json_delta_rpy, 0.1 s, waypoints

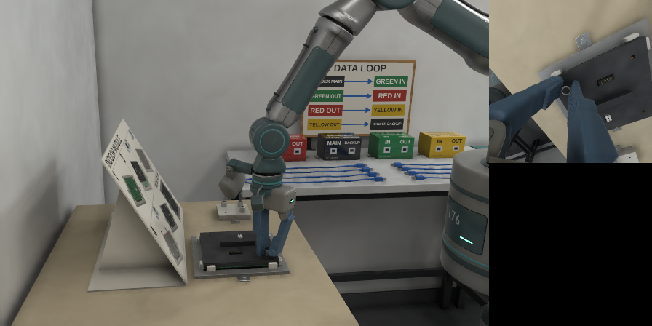R 613 -18 37, 1 0 -100, 72 -69 1, 15. Base. Camera 822 932 498, -16 -95 -27, -99 16 2

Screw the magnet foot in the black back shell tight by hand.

{"arm": {"position": {"x": -3.2, "y": -0.1, "z": 0.0}, "rotation": {"roll": 0.0, "pitch": 0.0, "yaw": -17.4}, "grip": 0.13}, "base": {"forward": 0.7, "left": -0.4, "turn_left": 0.0}}
